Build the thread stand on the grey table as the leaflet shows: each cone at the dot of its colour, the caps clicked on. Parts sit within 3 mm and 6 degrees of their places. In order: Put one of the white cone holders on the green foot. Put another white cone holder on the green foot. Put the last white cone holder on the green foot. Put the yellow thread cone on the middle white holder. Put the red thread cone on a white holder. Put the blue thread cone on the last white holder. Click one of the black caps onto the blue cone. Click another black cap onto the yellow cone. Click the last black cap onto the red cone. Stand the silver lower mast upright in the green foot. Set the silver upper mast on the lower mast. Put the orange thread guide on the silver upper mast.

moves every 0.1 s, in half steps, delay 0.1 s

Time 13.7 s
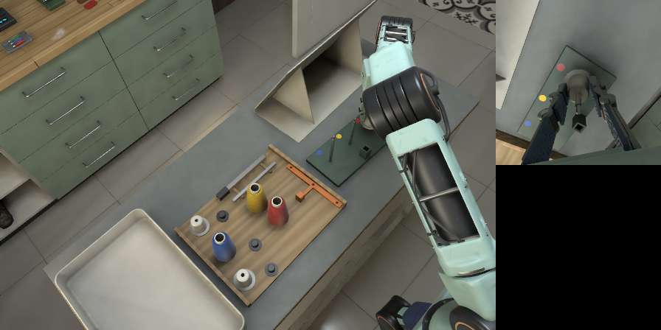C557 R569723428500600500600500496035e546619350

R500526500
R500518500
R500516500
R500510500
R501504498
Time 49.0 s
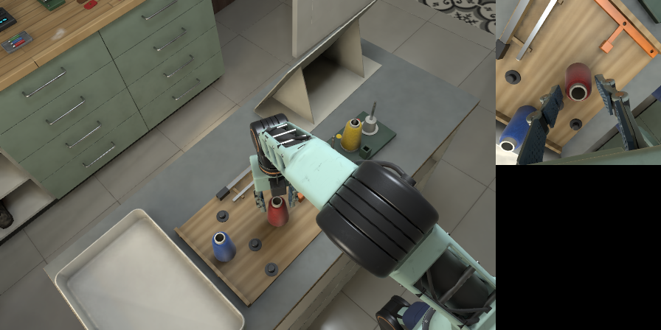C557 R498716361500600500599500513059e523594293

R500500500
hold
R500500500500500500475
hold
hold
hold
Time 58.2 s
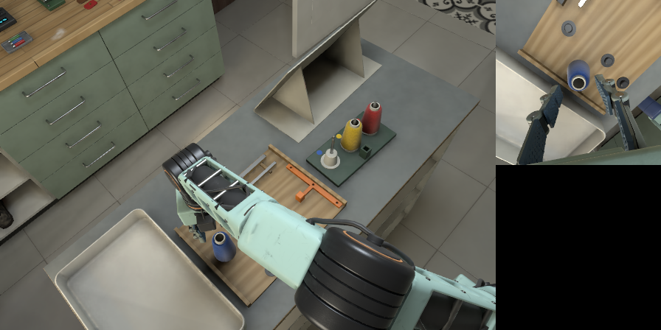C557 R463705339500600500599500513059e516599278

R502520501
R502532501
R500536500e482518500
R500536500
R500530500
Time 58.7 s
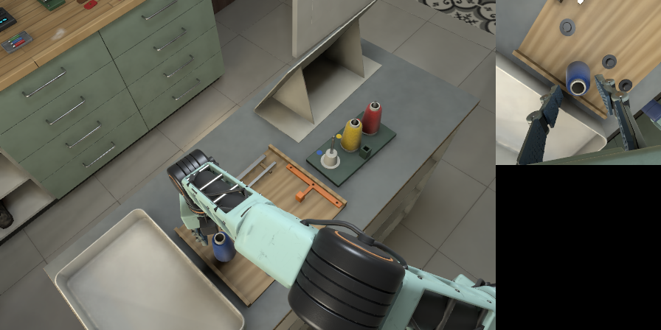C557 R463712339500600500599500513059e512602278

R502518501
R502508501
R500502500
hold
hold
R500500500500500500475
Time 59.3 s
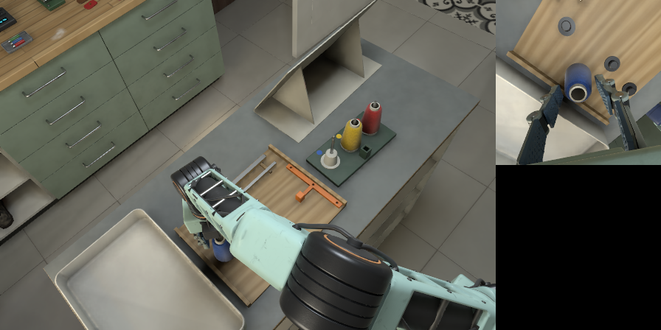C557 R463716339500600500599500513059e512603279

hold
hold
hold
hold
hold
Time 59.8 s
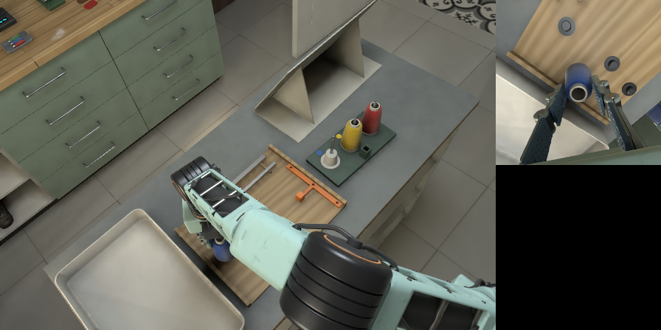C557 R463716339500600500599500513043e512603279

R504492505
R514476512
R531462527
R550454544
R562454554
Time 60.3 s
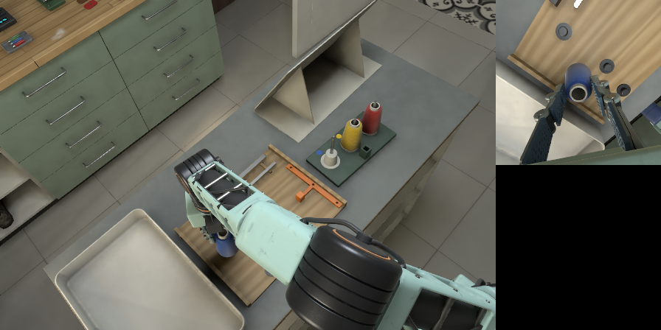C557 R468710343500600500599500513043e516598281

R569456558
R571456559e528478524
R572456562
R570458561
R572458562
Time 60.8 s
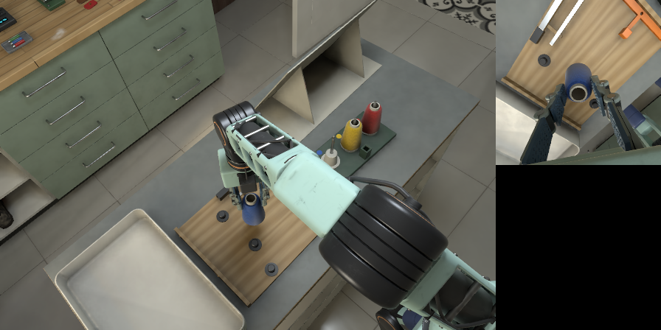C557 R487698359499600500599501513043e525591288

R572458562
R570458561
R570458561
R570458561e517496529
R572458562e513500531
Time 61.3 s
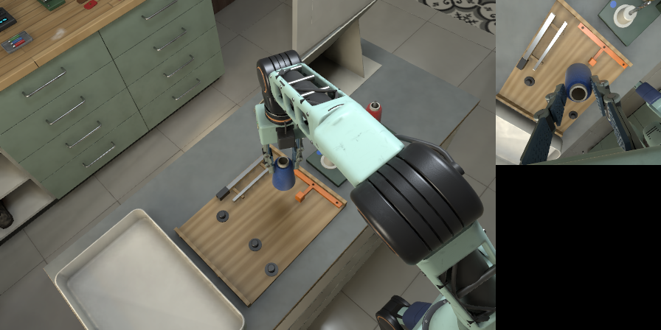C557 R507686376499600500599501513043e533588297

R573462563
R573466563
R573472564
R573482564
R567496557
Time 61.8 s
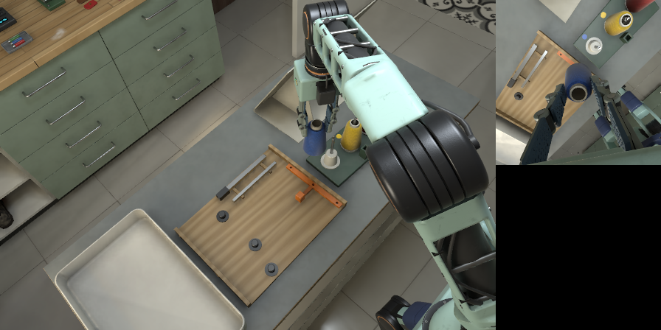C557 R527677393499600500599501513043e537589308

R555508546
R531518527
R513518514
R504510505
hold
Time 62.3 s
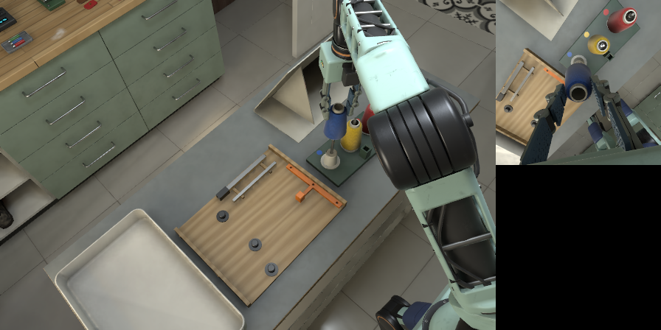C557 R537680402500600500599500513043e538592315

hold
hold
R498510499
R498520499501500498500e487508500
R500530500
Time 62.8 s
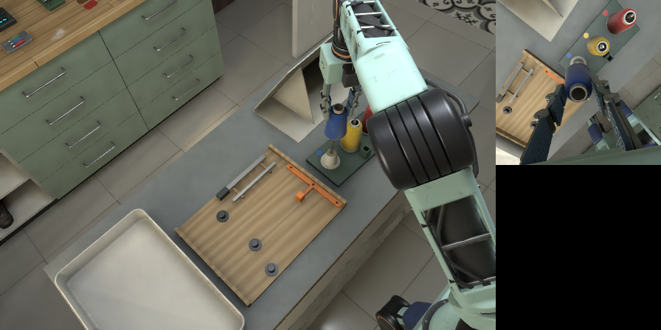C557 R537682402500600501599500513043e537593315

R498536499
R501544498
R501548498
R500556500
R500560500
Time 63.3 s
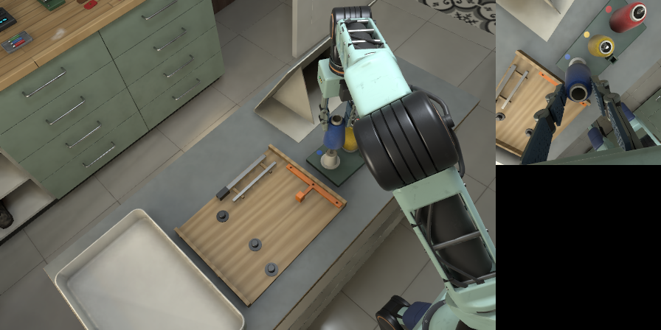C557 R537693402500600501599499513043e534596318

R500562500
R500556500
R500544500
R502532501e486514509
R500524500
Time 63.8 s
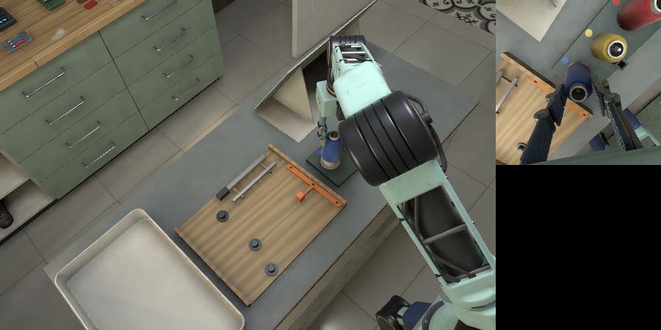C557 R537708402500600501599499513043e531601322

R498520499
R501518498
R501516498
R500510500
hold
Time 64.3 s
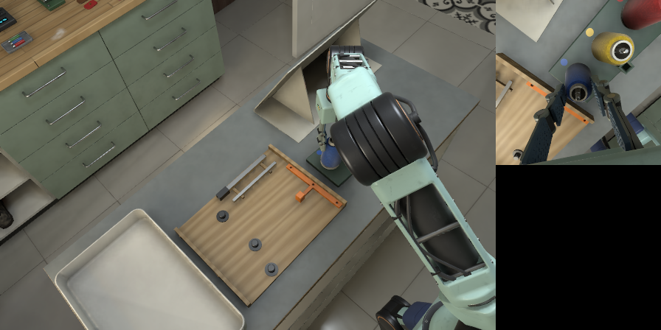C557 R537713402500600501599500513043e530602323

hold
R499500502500500500500
hold
hold
hold
R500502500500500500510
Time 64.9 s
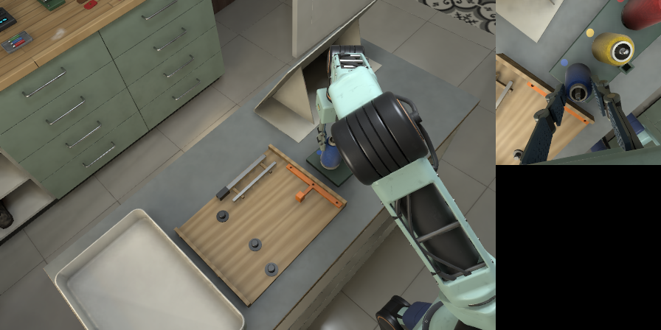C557 R537713402500600501599500513043e531602323

hold
hold
hold
R500498500
R500486500
R499468497
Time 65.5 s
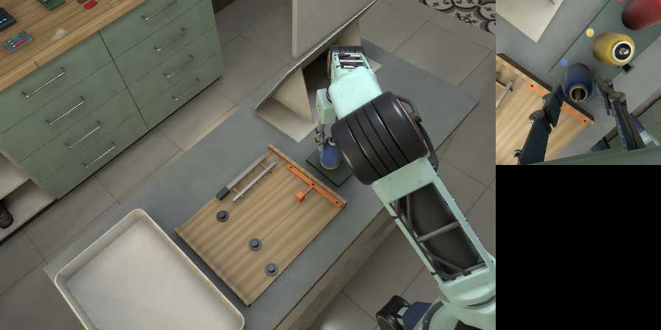C557 R537713402500600501599500513053e531601323

R494442490
R486422484
R468432466
R446462443498500499500
R434492428e484482440
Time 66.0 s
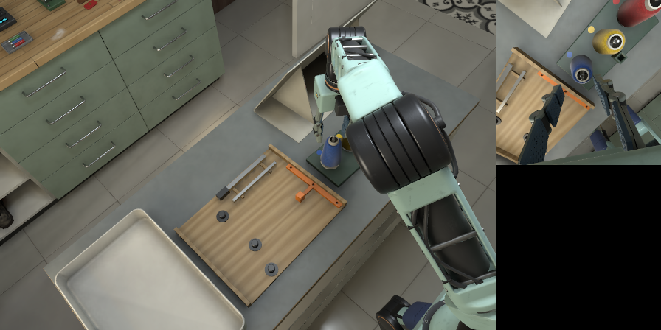C557 R532697396500600501599500513053e533593312

R429516423
R432532427
R433538429
R434540428
R432542427
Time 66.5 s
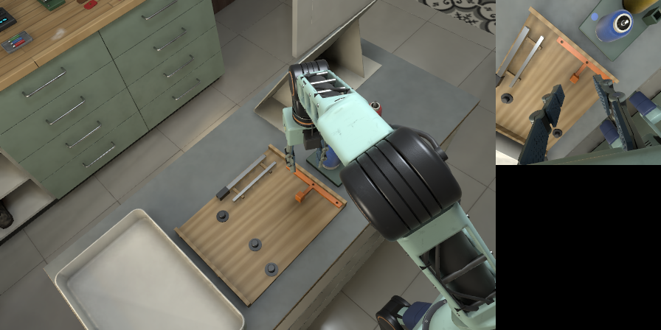C557 R513703376500600501599499513053e528591298

R432542427e473510461
R434542428e471514460
R436542429e474514464
R435544426e473516466
R436544431e474518468
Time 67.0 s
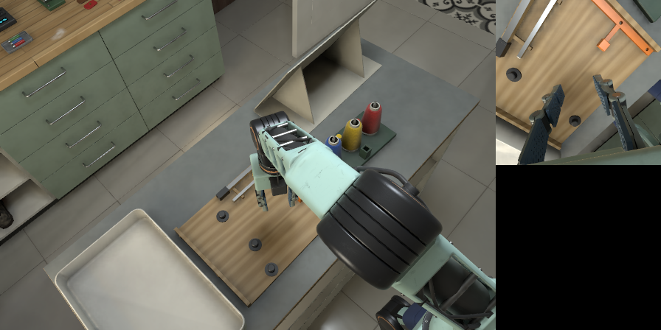C557 R495715356501600501599499513053e520595287

R443544437e474522471
R457536453499500502500e479520480
R473530470
R485518486
R496506495
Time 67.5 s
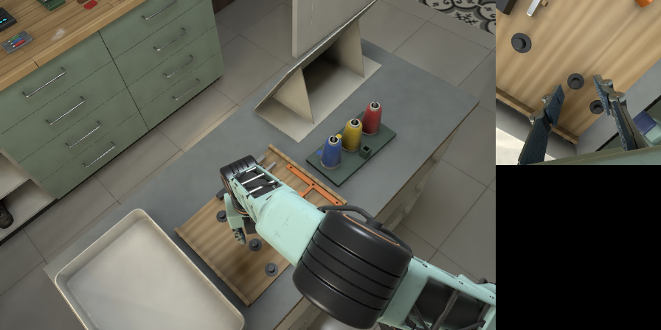C557 R483725343501600500599499513053e515600282

hold
hold
R499516502500500500476
R499532502
R499536502
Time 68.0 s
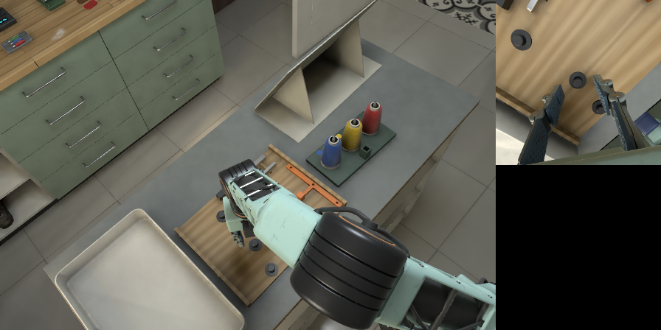C557 R482727343500600500599500513047e513601283

R500530500
R500516500
hold
hold
hold
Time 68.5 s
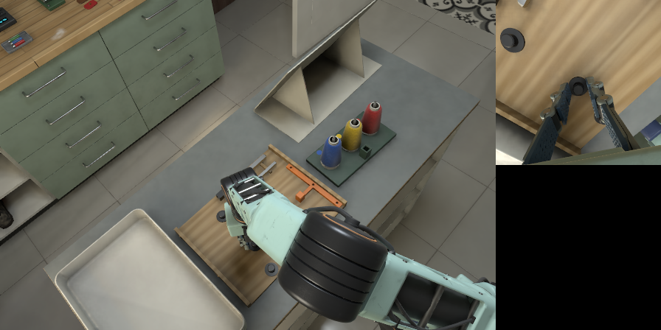C557 R482733343500600500599500513029e512603285

R501500498500500500471
hold
R500500500
hold
hold
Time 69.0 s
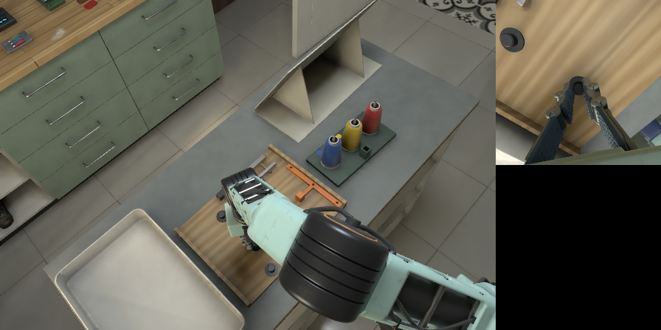C557 R482733343500600500599500513017e512603285

hold
R502498501
R507484508
R516468517
R532456534
R544454550
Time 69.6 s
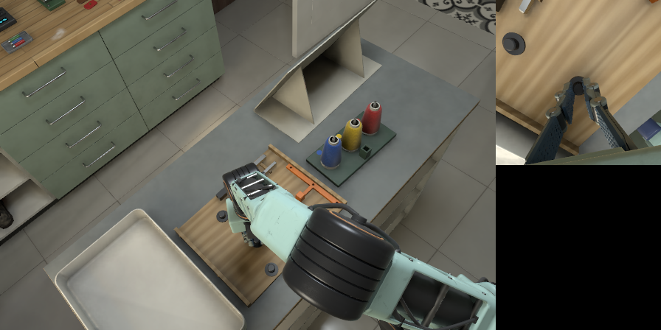C557 R485728346500600500599500513017e515600286

R553452559e526478524
R558452562e524482524
R557452563
R558452566
R558452566
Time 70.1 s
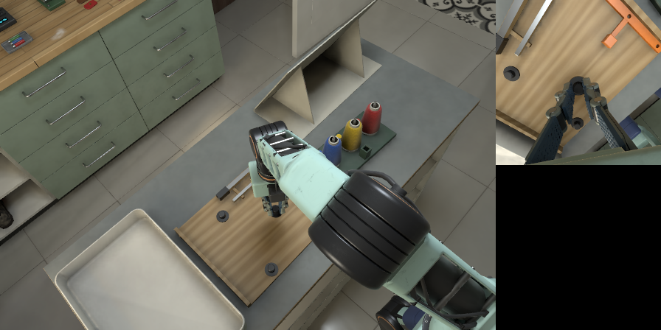C557 R500714362500600500599500513017e523594294

R559454564
R560454562
R557454563
R558456566501500498500e513500531
R560460567e511506535
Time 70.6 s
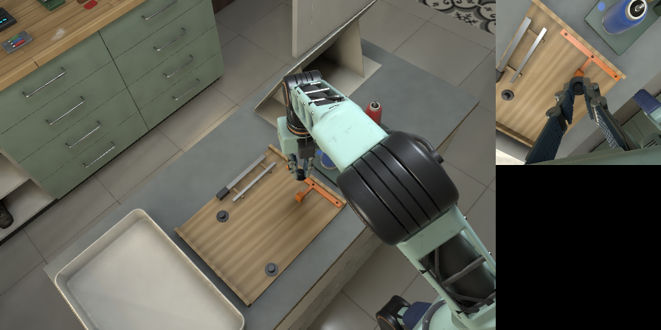C557 R517701380500600500599500513017e530592303

R560468567e512508542
R564474569
R559490564
R552504556
R533514540
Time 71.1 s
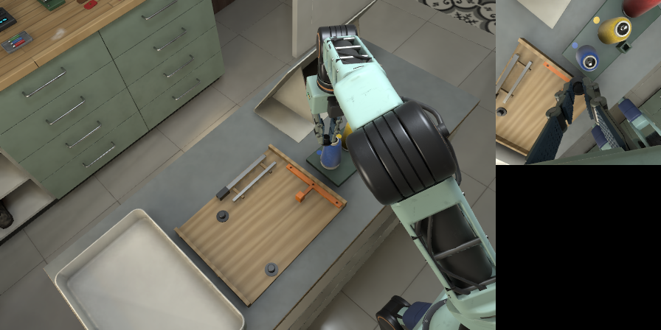C557 R534695398500600500599500513017e533595316

R520520522
R507514508
hold
hold
R500500500
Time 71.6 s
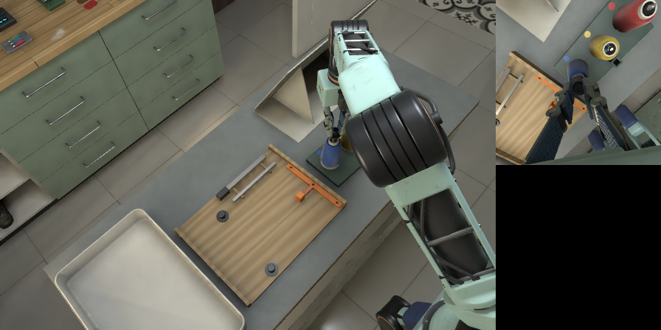C557 R537698402501600501599499513017e534597319

R500502500
R500510500
R501520498
R501522498
R500520500
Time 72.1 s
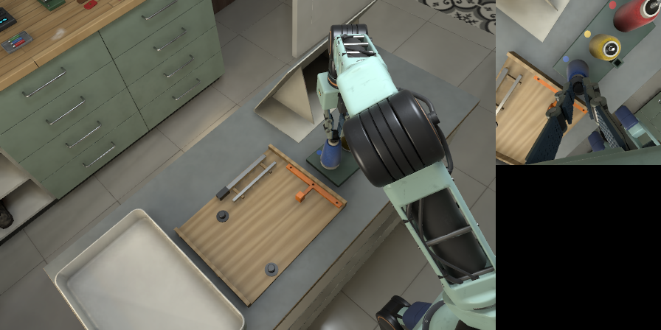C557 R537701402500600501599500513017e533597320

R500524500
R502520501
R502518501
R502522501
R502524501
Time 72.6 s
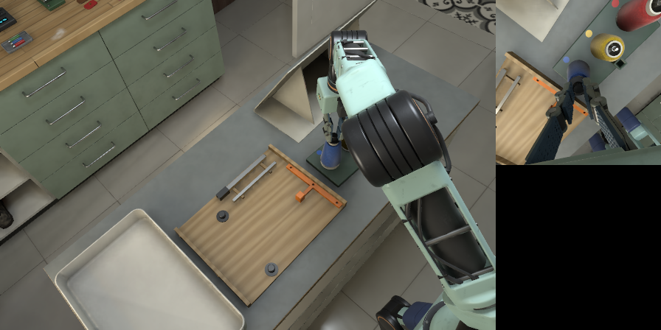C557 R537704402500600501599500513017e533598321

R502522501
R502516501
R502512501
R502506501
R502504501
R502502501
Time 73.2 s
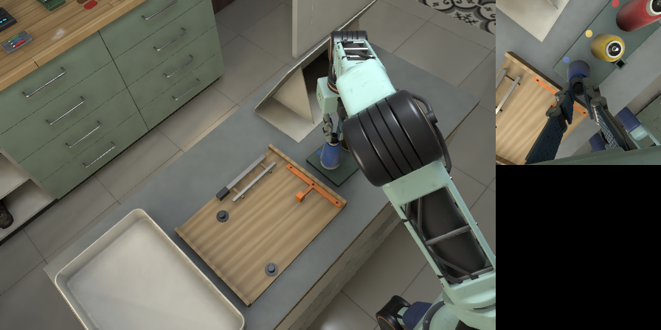C557 R537704402500600501599500513017e533598321

hold
hold
R502502501501500498513
hold
hold
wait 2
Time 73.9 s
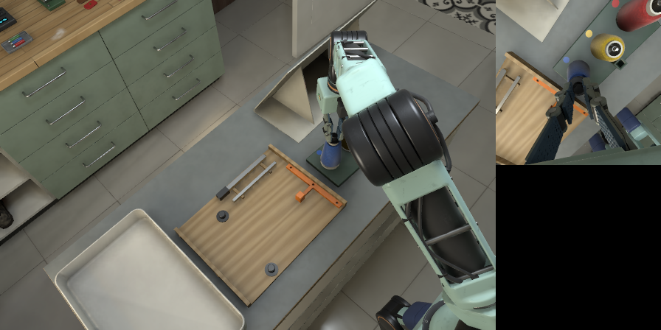C557 R537704402500600501599500513017e533598320

hold
hold
hold
R498492499
R495472497e497496489
